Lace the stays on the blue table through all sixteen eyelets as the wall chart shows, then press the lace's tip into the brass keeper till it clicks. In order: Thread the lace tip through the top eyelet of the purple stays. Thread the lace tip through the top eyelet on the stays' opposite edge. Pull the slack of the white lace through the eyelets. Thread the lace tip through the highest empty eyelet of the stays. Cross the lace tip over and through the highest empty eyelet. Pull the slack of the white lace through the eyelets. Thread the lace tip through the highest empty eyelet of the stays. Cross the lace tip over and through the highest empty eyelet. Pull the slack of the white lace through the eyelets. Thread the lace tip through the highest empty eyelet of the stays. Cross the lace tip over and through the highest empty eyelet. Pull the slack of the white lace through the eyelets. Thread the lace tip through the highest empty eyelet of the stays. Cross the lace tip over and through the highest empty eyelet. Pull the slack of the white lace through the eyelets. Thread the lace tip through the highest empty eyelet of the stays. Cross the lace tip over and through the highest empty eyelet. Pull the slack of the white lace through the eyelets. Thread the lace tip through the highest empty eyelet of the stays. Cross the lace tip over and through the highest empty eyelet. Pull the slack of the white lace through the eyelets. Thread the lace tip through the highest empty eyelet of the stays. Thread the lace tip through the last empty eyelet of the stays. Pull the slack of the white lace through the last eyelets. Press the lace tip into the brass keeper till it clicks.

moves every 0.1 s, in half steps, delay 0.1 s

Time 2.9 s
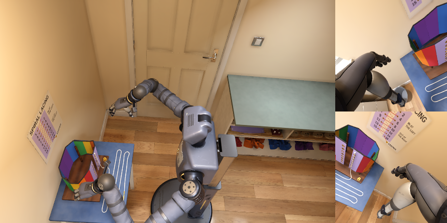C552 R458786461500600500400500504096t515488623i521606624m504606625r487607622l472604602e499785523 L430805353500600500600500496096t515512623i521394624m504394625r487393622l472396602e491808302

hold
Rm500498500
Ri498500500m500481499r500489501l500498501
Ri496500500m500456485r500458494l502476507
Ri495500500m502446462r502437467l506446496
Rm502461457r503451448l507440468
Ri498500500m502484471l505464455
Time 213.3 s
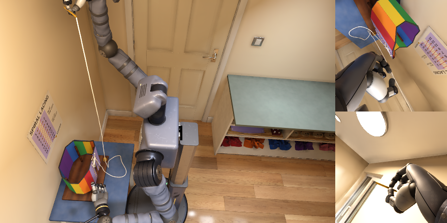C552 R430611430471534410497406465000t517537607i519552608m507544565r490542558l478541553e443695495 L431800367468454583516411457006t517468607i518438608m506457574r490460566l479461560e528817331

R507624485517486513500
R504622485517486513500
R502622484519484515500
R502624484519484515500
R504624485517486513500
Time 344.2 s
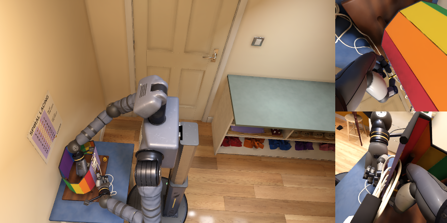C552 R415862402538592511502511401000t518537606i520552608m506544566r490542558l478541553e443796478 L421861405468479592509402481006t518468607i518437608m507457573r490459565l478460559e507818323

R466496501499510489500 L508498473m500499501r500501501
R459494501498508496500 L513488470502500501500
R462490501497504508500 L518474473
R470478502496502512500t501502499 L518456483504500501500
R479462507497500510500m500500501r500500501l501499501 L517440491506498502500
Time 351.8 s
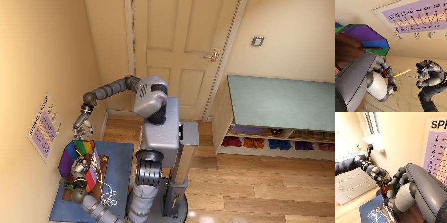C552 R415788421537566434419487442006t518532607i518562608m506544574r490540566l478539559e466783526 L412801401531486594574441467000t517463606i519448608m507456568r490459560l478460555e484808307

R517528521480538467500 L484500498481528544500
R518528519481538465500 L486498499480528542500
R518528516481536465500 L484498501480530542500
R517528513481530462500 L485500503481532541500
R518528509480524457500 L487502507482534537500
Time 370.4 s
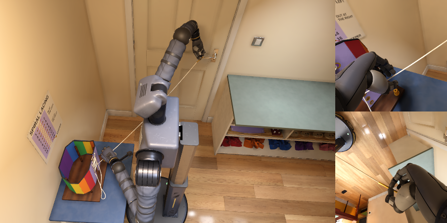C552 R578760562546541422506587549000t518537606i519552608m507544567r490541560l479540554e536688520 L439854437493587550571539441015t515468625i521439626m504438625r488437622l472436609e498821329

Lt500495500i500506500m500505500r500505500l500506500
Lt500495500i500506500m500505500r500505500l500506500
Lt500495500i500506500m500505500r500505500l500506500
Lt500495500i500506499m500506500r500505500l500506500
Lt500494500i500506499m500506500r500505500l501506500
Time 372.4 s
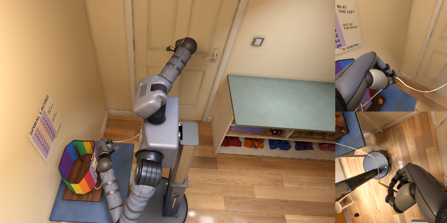C552 R538798554528545415443579523000t518537606i519552608m507544567r490541560l479540554e548709528 L443813432534569564574522436000t515460625i522450625m503452625r488453622l473451610e476811315

R401566464491486534500e523582513 L502390471517510478500
R397546450499482527500e508540506 L500384464518510481500
R393524435507480518500 L499380459518510483500
R390510423511478511500t500503499i501496497r500500499 L499378456518510483500
R390502417515478509500m500500499l500500499 L497376455519510482500
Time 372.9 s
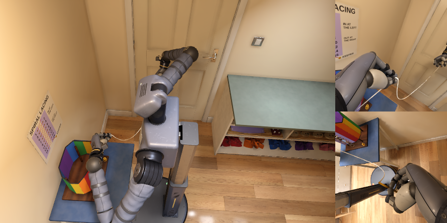C552 R511811542530549418423563509000t518537606i519552608m507544567r490541561l479540554e553725531 L444782424551552569571519433000t515460625i522451625m503451625r488453622l473451610e465802309

R391500418517478508500m500500498r500501498 L499376456518510483500
R391500418517476508500r500501498l500501498 L502376458518510483500
R390500420515476507500 L501376460518508483500
R390500420515476507500m500500499 L499376459518508483500
R391500418515478507500 L497380458518510483500
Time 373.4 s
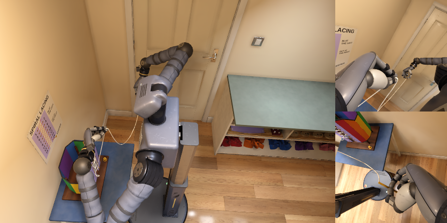C552 R482812521544562435418557500000t518537606i519552608m507544565r490542558l478541552e545722535 L444748412563532571569519430000t514460625i522451625m503451625r488453622l473451610e456792305

R423500440511484506500 L498414470513508487500
R467500474505494504500 L500462487
R497498498r500500499
Rt499502499i500497498r499500500
Rm500500502r500500501l500499501 L504500501
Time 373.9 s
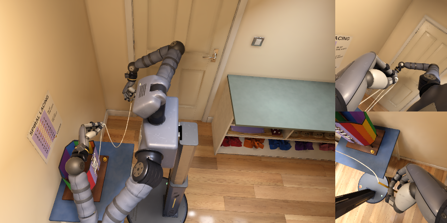C552 R469812511547568444416555496000t518537606i519552608m507544565r490542558l478541552e534725541 L444733407568523570567519429000t515460625i522451625m503452625r488453622l473451610e450786305

Rr500499502l500499502
Ri501497498m500500502 L493502499
L493504499
hold
R503500500 L500500500
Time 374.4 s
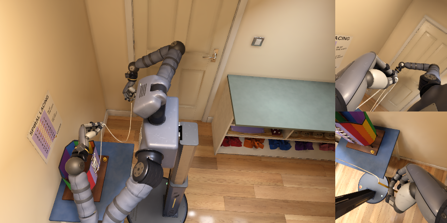C552 R469812511547568443416555496000t518537606i520552608m507544567r490541560l478540554e534725541 L443734407568522570567519429000t515460625i522451625m503452625r488453622l473451610e451787305

hold
L500500500
hold
hold
hold
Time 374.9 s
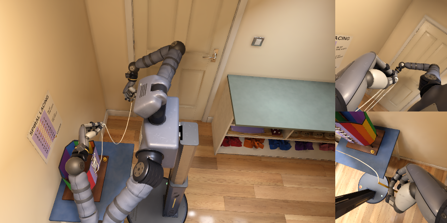C552 R469812511547568443416555496000t518537606i520552608m507544567r490541560l478540554e534725541 L444734407568523570567519429000t515460625i522451625m503452625r488453622l473451610e451787305

hold
hold
hold
L500498500
L501494498
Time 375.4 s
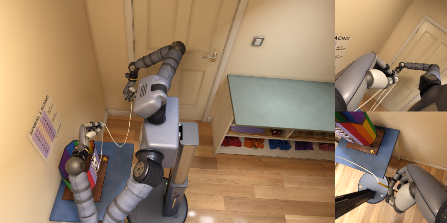C552 R469812511547568443416555496000t518537606i520552608m507544567r490541560l478540554e534725541 L444734407568523570567519429000t515460625i522451625m503452625r488453622l473451610e451787305

L501490498
L504488498
L503488500
L503488500
L501488498
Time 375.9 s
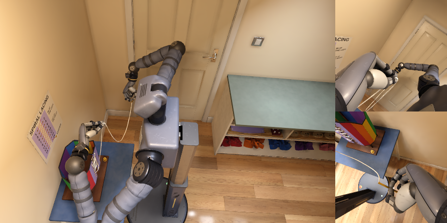C552 R469812511547568443416555496000t518537606i520552608m507544567r490541560l478540554e534725541 L444731407568523570567519429000t515460625i522451625m503452625r488453622l473451610e449785305

L502488497
L501488498
L503488500
L503490500
L504488498
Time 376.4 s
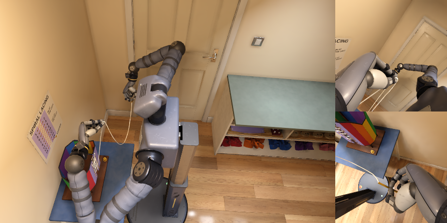C552 R469812511547568443416555496000t518537606i520552608m507544567r490541560l478540554e534725541 L445728407568523570567519429000t515460625i522451625m503452625r488453622l473451610e448783305

L502488497
L501488498
L501488498
L503488500
L504488498
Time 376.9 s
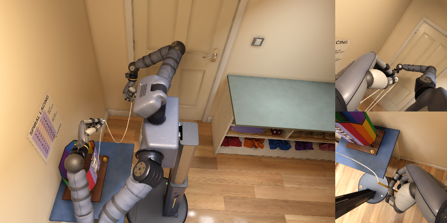C552 R469812511547568443416555496000t518537606i520552608m507544567r490541560l478540554e534725541 L445725407568523570567519429000t515460625i522451625m503452625r487452622l473451610e446781305

L504486498
L504484498
L501504498
Rt501502499m500500501r500500501l501500501
L503504500
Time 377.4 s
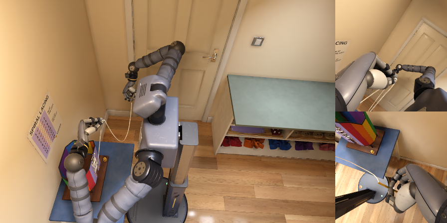C552 R469812511547568443416555496000t518537606i520552608m507544567r490541560l478540554e534725541 L445725407568522570567519429000t512459625i522451625m503451625r487452622l473451610e445780305

hold
hold
hold
hold
hold
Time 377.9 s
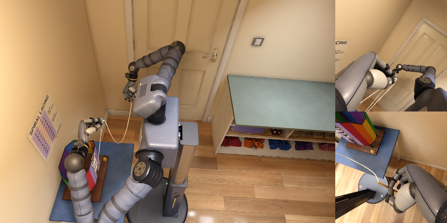C552 R469812511547568443416555496000t518537606i520552608m507544568r490541561l479540555e534725541 L445725407568522570567519429000t512459625i522451625m503451625r487452622l473451610e446781305

hold
hold
hold
hold
hold
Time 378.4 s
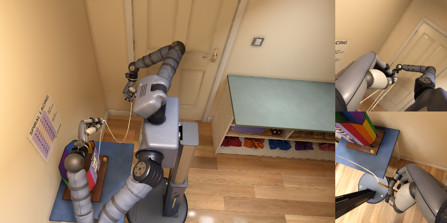C552 R469812511547568443416555496000t518537606i520552608m507544568r490541561l479540555e534725541 L445725407568523570567519429000t512459625i522451625m503451625r487452622l473451610e446781305

R455500467506490502500 L490530474483498509500
R409502432514480505500 L478560450464494517500
R386502412515474507500 L468576437454494520500
R386500412515476507500 L465578437454494520500
R395498413514474508500 L470578441453494522500
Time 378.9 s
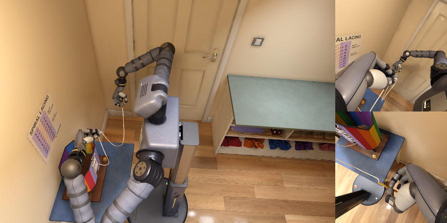C552 R451813498552573456416553488000t518537606i520552608m507544568r490541561l479540555e520732547 L440738397561547564568509428000t512459625i522451625m503451625r488453622l473451610e450777298

R408496416511472511500 L474576445453494522500
R431492413506466515500 L478576447453496522500
R450488408501460516500 L478580450457498523500
R465484405497456518500e415540479 L485590458465504526500
R474484404494456518500e417530473 L493604469474512528500
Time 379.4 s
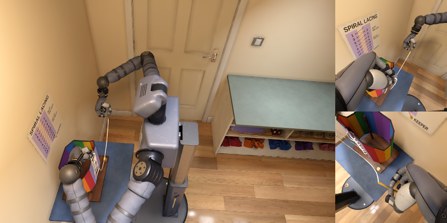C552 R431811476553582478417544465000t518537606i520552608m507544568r490541561l479540555e490751547 L433761382546579540571494430000t512459625i522451625m503451625r488453622l473451610e458769288

R478484404494454518500 L507614485484524528500
R477484406494452518500 L515622497491532528500
R477482406492452517500 L518628503495536529500
R480484406492454517500 L519632505497538530500t504486495i499507497
R480484406492454519500 L520632503498538532500t503496498i499498500m501495500r499492501l498494501
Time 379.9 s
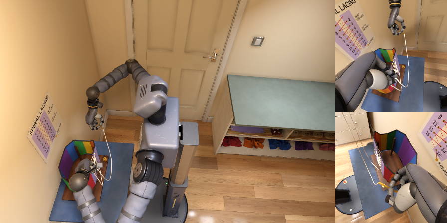C552 R425807451546589495435529430000t518537606i520552608m507544568r490541561l479540555e467760537 L435793378531593520551502414000t512459625i522451625m503451625r488453622l473451610e470777285

R480484406494454518500 L522630502498538532500t503514500i500485502m500480501r499482501l497479502
R480482406492454517500e423510430 L522630502498538532500t503523500i500472501m500476501r500474500l499472500
R480484406492454517500 L522632504497540530500t502527500i500474500m500478500r500475500l501479499
R478484407494452518500m500500499r500500499l500500499 L520632503497540530500t500516499i499486498m500487499r501486499
R480484408494452518500t500503499i500496497 L519624502498536529500i500493499r501494499l502494499
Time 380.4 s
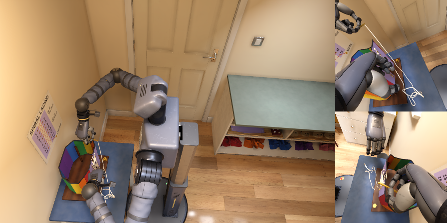C552 R418803426530595506467516407000t518537606i520552608m507544568r490541561l479540555e446764520 L439829379510599511516510402043t515483625i521425626m504425626r487423623l471423610e482786286

R480484408491454518500m500500498r500501498l500501498 L513578500499522517500t500501500l501496499
R482484412492458517500 L507526501499508507500i500498500
R489490446496472512500m500500498r500501498
R496496482l500500499 L500498500
Ri501496498
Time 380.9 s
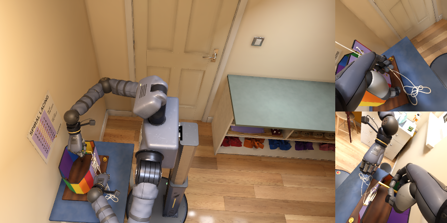C552 R413800406515598509499510400000t518537606i519552608m507544565r490542558l478541553e432765499 L441843379500600510501510401050t515486624i521421625m504421625r488420622l472418609e486790288

Rt500502499i500497498m500500501r500500501l500500501
Rl501499501
Ri501497498m499500502r500499502l501499502
L502498497
hold
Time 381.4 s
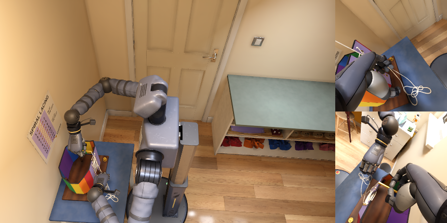C552 R413800407515598509499509400000t518537606i519552608m506544566r490542560l479540554e432765499 L441842379500600510501510400050t515486624i521421625m504421625r488420622l472418609e486790288

hold
hold
hold
Lt500502500i500497500m500502499
Lt500509501i498489501m501516491r500509498l501504500
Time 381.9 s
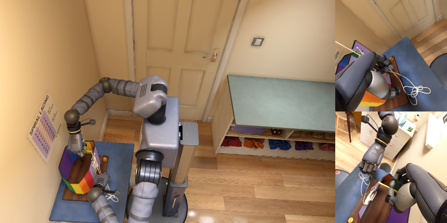C552 R413800407515598509499509400000t518537606i520552608m506544567r490541560l479540554e432765499 L441842379500600510501510400050t515486624i521421625m504421625r488420622l472418609e487790288

Lt500518501i496482501m501529475r501528483l503521495
Lt500520499i495482499m502529459r502538458l507540477
Lt500517497i496486497m503517466r501526453l505536457
Lm501506482r501509469l503516461
Lm500502493l500502477
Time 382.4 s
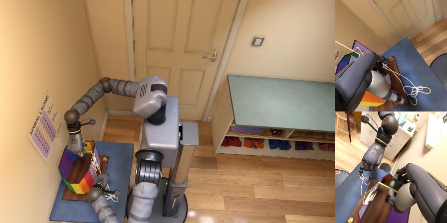C552 R413800407515598509499509400000t518537606i520552608m506544567r490541560l479540554e432765499 L441842379500600510502510401068t515510624i515396624m506456582r489460575l479462574e487790288

Lm500500494
Lr501500498l501500496
hold
L499494504501492493500t500487502i500507502r500499497
L499480512499476479500t500483500i500511501
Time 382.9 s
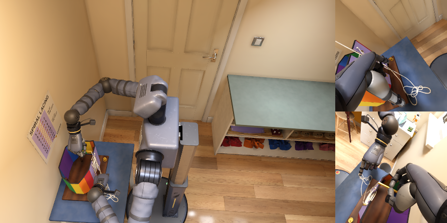C552 R413800407515598509499509400000t518537606i520552608m506544567r490541560l479540554e432765499 L441842379501600510502510401071t515512623i515395624m506456574r490460568l479461559e487790288

L497470518499464469500t500485498i500512501
L495466516498458463500t500490492i500511495
L495466516498456463500t501489484i500512487
L497466518498458463500t501491486i501512483
L497468518498458463500t501489491i501510488
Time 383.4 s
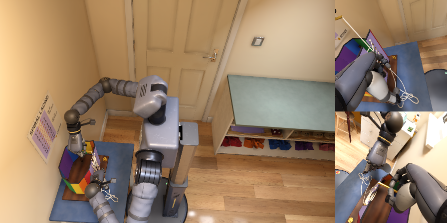C552 R413800407515598509499509400000t518537606i520552608m506544567r490541560l479540554e432765499 L441834383526596513538503407035t516487612i515418616m506456574r490460566l479461559e484792290

L497468518499458462500t501489497i502510495
L496468515499456462500t501490499i501510499
L497468513498456463500t501491499i502512500
L498468516498458463500i500505500
L498468516498458463500i500505500
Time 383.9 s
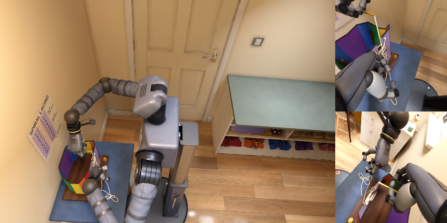C552 R413800407515598509499509400000t518537606i520552608m506544567r490541560l479540554e432765499 L441825388549583527568483429012t517472606i518435608m506456574r490460566l479461559e481795293

L499468514498458463500t500502500i500501499
L499470514498458463500t499503499i501505498m500500499r500500498l500500499
L501470516498458463500t500498500i500501500m501500500r500500499l500500501
L501468516498458463500m500500501l500500501
L502468514498456463500m500500501r500500501
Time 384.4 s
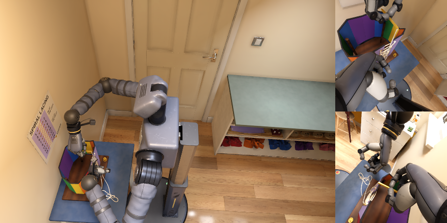C552 R413800407515598509499509400000t518537606i520552608m506544567r490541560l479540554e432765499 L442816393560564548580456459008t517471606i518438607m507456574r490460565l479461559e478797296

L502468514499456462500t500499499i500503499m500500499r500500499l500500499
L502470514501458463500t500499500i500501500m500500499r500500501l501500500
L500472513501460463500m499500500l501500500
L497474513504460462500m500500501r500500501l500500501
L493480512510462465500i500499500
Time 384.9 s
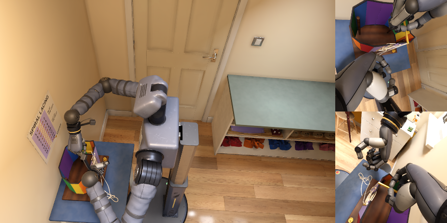C552 R413800407515598509499509400000t518537606i520552608m506544567r490541560l479540554e432765499 L442807397555544571570430489005t518468606i518439608m506457574r490460566l479461560e477799298

L488488509519462466500
L481496505526464470500e546522506
L478500506530466470500e555526510
L476502504533466470500
L475502506535466471500
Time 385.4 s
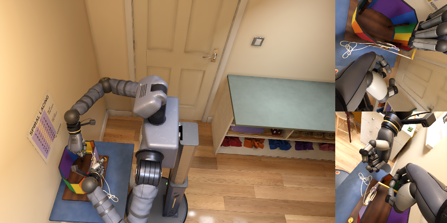C552 R413800407515598509499509400000t518537606i520552608m506544567r490541560l479540554e432765499 L436804400537512592549413492006t518468606i518438608m507457574r490460566l479461560e485803300

L477504507535464471500
L478502508535464471500
L478502508533466470500
L478500508533466470500
L477502510534466473500
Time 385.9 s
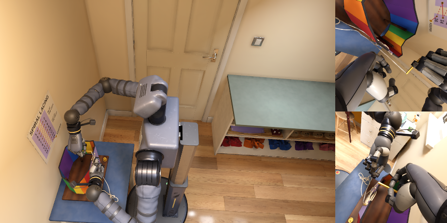C552 R413800407515598509499509400000t518537606i520552608m506544567r490541560l479540554e432765499 L429803402504476597529407476006t518468606i518438608m507457574r490460566l479461560e499810306

L479502511534464473500
L479500511533464470500
L483498509527472475500
L491500505514486488500
hold
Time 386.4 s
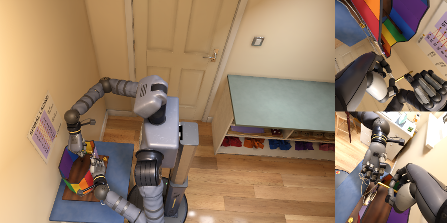C552 R413800407515598509499509400000t518537606i520552608m506544567r490541560l479540554e432765499 L422802404470454583517411457006t518468606i518438608m507457574r490460566l479461560e512816318

hold
L501500498500500500500
hold
Re505526491
Re511552483
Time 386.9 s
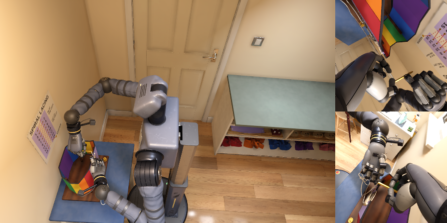C552 R413800407515598509499509400000t518537606i520552608m506544567r490541560l479540554e432765499 L422802404469454583516411457006t518468606i518438608m507457574r490460566l479461560e513816319

Re514560475
Re514556473
Re511544476
hold
hold
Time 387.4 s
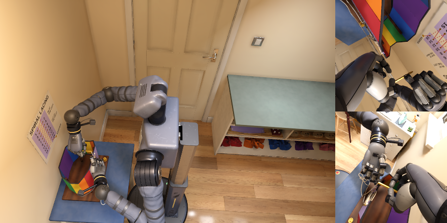C552 R413800407515598509499509400000t518537606i520552608m506544567r490541560l479540554e435778493 L422802404469454583516411457006t518468606i518438608m507457574r490460566l479461560e513816319

hold
L498490509500498490500
L497482518500496480500
L496482522500496477500
L496486522499498482500
